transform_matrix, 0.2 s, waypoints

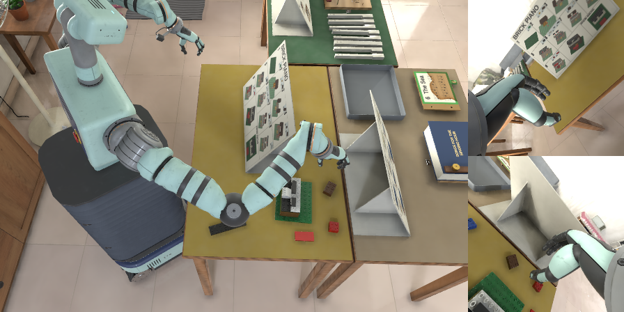R 566 -495 992, 0 1 -100, 85 -53 -1, 45, tips 13 11 105, 18 68 106, 3 68 105. L 447 201 959, 0 0 -100, -82 57 0, 39, tips 12 -13 104, 18 -65 105, 3 -65 105. Base. Camera -3 -830 2014, 27 44 -86, 85 -53 0
right matrix: 0.526 0.851 -0.002 0.566 0.851 -0.526 0.008 -0.495 0.006 -0.006 -1.000 0.992; gripper: 0.045; thumb: 0.013 0.011 0.105; index: 0.018 0.068 0.106; middle: 0.003 0.068 0.105
left matrix: -0.574 -0.819 0.000 0.447 -0.819 0.574 -0.002 0.201 0.001 -0.001 -1.000 0.959; gripper: 0.039; thumb: 0.012 -0.013 0.104; index: 0.018 -0.065 0.105; middle: 0.003 -0.065 0.105
base: 0.000 0.000 0.000

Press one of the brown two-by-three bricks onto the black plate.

right matrix: 0.757 0.653 -0.007 0.590 0.653 -0.757 0.002 -0.504 -0.003 -0.006 -1.000 0.961; thumb: 0.012 0.010 0.105
left matrix: -0.574 -0.819 0.000 0.447 -0.819 0.574 -0.003 0.201 0.002 -0.002 -1.000 0.959; thumb: 0.013 -0.013 0.104; middle: 0.003 -0.066 0.105
